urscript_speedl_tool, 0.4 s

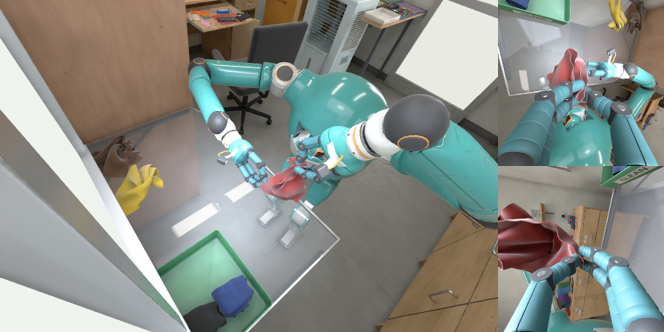R 111 566 396, 62 21 -76, -25 96 7, 0, tips 0 -5 146, 12 5 147, -12 3 146. L 165 388 322, -33 88 36, -59 -48 64, 0, tips 0 7 146, 12 -3 147, -12 -3 148. Base. Camera 1574, 9 78 62, 99 -12 0

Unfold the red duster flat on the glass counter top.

speedl(in_tool([0.014, -0.061, -0.033, -0.36, -0.07, -0.45]), a=5) # right
rq_move(255) # right
set_thumb([0.000, 0.000, 0.000]) # right
set_index([0.000, 0.000, 0.000]) # right
set_middle([0.000, 0.000, 0.000]) # right
speedl(in_tool([0.004, -0.024, 0.015, -0.10, -0.06, -0.32]), a=5) # left
rq_move(255) # left
set_thumb([0.000, 0.000, 0.000]) # left
set_index([0.000, 0.000, 0.000]) # left
set_middle([0.000, 0.000, 0.000]) # left
set_base([0.000, 0.000, 0.000])
